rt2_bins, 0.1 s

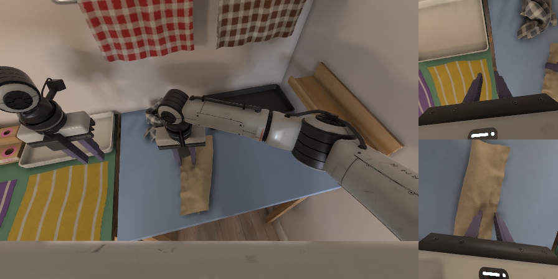R 433 77 14, 0 0 -100, -10 99 0, 34. L 399 338 102, 4 1 -100, 22 -98 0, 34. Base. Head 0 56. Camera 141 0 574, 56 0 -83, 0 -100 0

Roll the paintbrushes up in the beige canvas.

0 128 128 127 128 128 128 194 128 128 128 128 128 128 187 128 128 128 128 128
